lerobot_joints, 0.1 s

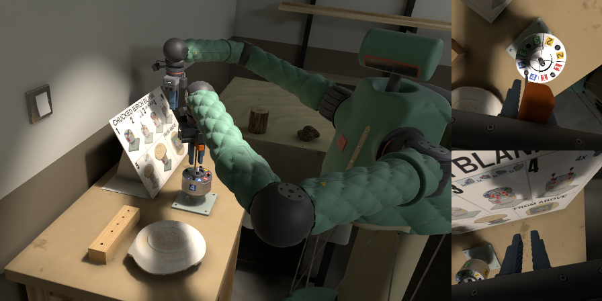R joints 107 62 -93 111 -79 98 -106, 707 -359 241, 0 0 -100, -43 -90 0, 14. L joints 95 28 -84 112 96 -96 5, 661 -27 186, 0 0 -100, -98 -19 0, 19. Torso joints 631. Camera 823 977 739, -22 -87 -45, -98 20 10
{"right_j1.pos": 106.8, "right_j2.pos": 62.2, "right_j3.pos": -93.5, "right_j4.pos": 110.6, "right_j5.pos": -79.0, "right_j6.pos": 97.9, "right_j7.pos": -105.5, "right_grip.pos": 13, "left_j1.pos": 94.6, "left_j2.pos": 28.4, "left_j3.pos": -84.0, "left_j4.pos": 112.0, "left_j5.pos": 96.2, "left_j6.pos": -95.6, "left_j7.pos": 5.3, "left_grip.pos": 17, "t1.pos": 630.8}

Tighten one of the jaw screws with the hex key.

{"right_j1.pos": 106.8, "right_j2.pos": 62.2, "right_j3.pos": -93.5, "right_j4.pos": 110.6, "right_j5.pos": -79.0, "right_j6.pos": 97.9, "right_j7.pos": -105.6, "right_grip.pos": 13, "left_j1.pos": 95.6, "left_j2.pos": 28.4, "left_j3.pos": -85.1, "left_j4.pos": 111.9, "left_j5.pos": 96.7, "left_j6.pos": -94.8, "left_j7.pos": 31.2, "left_grip.pos": 0, "t1.pos": 631.1}
